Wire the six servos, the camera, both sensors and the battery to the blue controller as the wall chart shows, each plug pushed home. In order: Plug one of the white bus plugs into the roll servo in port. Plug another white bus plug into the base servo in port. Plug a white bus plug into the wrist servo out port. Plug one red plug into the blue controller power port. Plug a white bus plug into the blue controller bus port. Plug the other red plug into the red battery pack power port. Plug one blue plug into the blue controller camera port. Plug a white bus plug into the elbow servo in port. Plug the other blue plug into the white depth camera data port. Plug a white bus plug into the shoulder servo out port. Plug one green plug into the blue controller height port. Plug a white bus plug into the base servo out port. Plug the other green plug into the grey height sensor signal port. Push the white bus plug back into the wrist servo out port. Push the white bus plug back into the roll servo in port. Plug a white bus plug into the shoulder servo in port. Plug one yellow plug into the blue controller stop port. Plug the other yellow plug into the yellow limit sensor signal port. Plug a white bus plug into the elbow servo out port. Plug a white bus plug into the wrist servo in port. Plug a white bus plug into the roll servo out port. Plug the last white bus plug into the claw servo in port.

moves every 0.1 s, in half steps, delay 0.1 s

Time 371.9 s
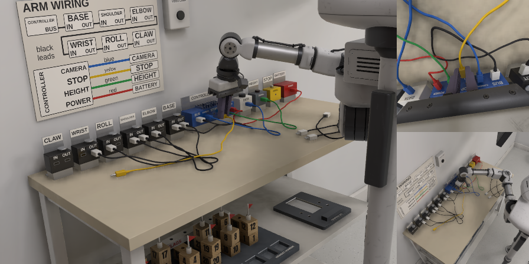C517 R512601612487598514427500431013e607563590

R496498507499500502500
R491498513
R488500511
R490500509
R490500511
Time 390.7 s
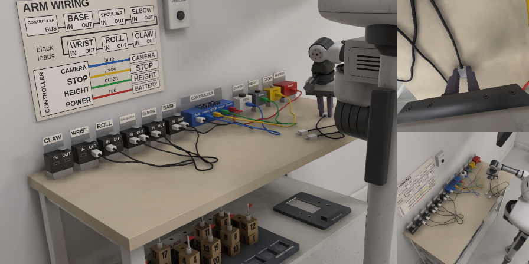C517 R598610631513597521415500553017e657561558

R497428505500494500500
R490408509500490500500e483452508
R476406520500486500500e472450519
R457416535500484500500e457456535
R438432542500482500500e445464546
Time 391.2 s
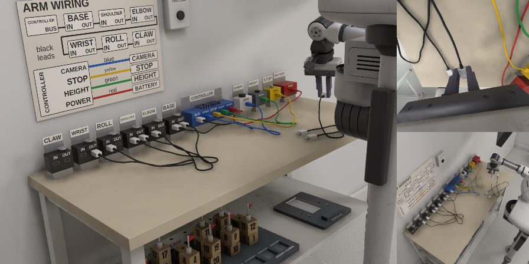C517 R596591633511597521412500547017e654552560

R425446537500480500500e438470550
R416456512500478500500e449478537
R418464475502478500500e468480520
R423470445502478500500e483486508
R427476429500476500500e490486502
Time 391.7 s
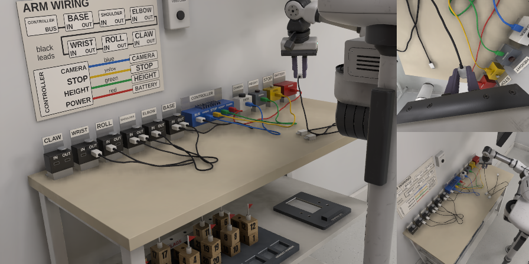C517 R576577637507597523404500529017e640544570

R430480424498474500500e488486503
R432478424498474500500e486484503
R432478422498474500500e483486506
R432478422498474500500e478486510
R432478424498472500500e474486512
